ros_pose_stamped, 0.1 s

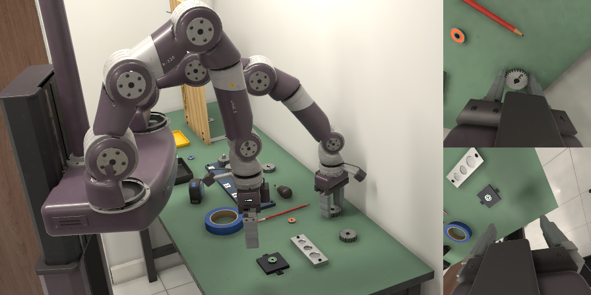R 331 -114 177, 0 0 -100, 0 -100 0, 94. L 554 213 15, 0 0 -100, 71 70 0, 47. Base. Camera 374 -1259 933, -7 90 -43, 99 3 -10
right_pose: {position: {x: 0.3309, y: -0.1143, z: 0.1768}, orientation: {x: 1.000, y: 0.000, z: -0.001, w: 0.000}}
right_gripper: {position: 0.0940}
left_pose: {position: {x: 0.5541, y: 0.2130, z: 0.0148}, orientation: {x: -0.386, y: -0.923, z: 0.002, w: 0.002}}
left_gripper: {position: 0.0474}
base: {forward: 0.0000, left: 0.0000, turn_left: 0.000}

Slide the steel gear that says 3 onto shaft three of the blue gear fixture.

right_pose: {position: {x: 0.3308, y: -0.1143, z: 0.1768}, orientation: {x: 1.000, y: 0.000, z: -0.001, w: 0.000}}
left_pose: {position: {x: 0.5530, y: 0.2134, z: 0.0296}, orientation: {x: -0.390, y: -0.921, z: 0.002, w: 0.002}}
left_gripper: {position: 0.0284}
base: {forward: 0.0002, left: -0.0001, turn_left: 0.000}
